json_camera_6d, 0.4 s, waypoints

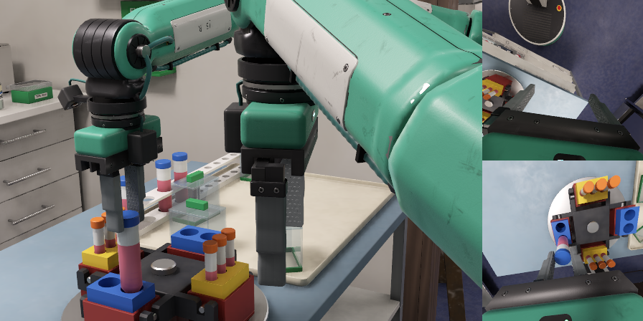R -145 70 836, 2 96 28, 49 -25 84, 31. L 35 66 560, 2 96 28, -20 28 -94, 110. Base. Camera 1354, -2 -96 -28
{"right": {"position": [-0.145, 0.070, 0.836], "rotation": [-0.874, -0.117, 0.471, 0.485, -0.254, 0.837], "gripper": 0.031}, "left": {"position": [0.035, 0.066, 0.560], "rotation": [0.980, 0.037, -0.196, -0.199, 0.280, -0.939], "gripper": 0.110}, "base": [0.000, 0.000, 0.000]}

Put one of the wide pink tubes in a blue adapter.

{"right": {"position": [-0.144, 0.106, 0.847], "rotation": [-0.874, -0.118, 0.471, 0.486, -0.252, 0.837], "gripper": 0.021}, "left": {"position": [0.035, 0.065, 0.560], "rotation": [0.980, 0.037, -0.197, -0.199, 0.279, -0.939], "gripper": 0.110}, "base": [0.000, 0.000, 0.000]}
